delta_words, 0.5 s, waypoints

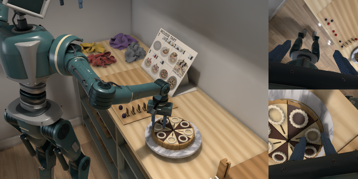R 114 835 922, 0 100 -1, -97 0 23, 40. L -333 408 1381, 0 100 0, 90 0 -43, 110. Base. Camera 928, 0 57 82, 100 0 0

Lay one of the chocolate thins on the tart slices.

R left 67 up 14 away 142 ccw 27 close 21 L right 0
